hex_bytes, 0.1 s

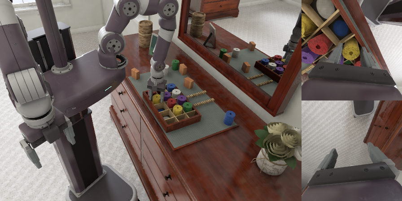R -257 516 380, 0 100 0, 65 0 76, 94. L 47 806 951, 0 100 0, -94 0 35, 55. Base. Camera 877, 1 65 76, 100 -2 0

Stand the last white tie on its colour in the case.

7FD8058008008008000007FC7F46F38008008006B0800800800
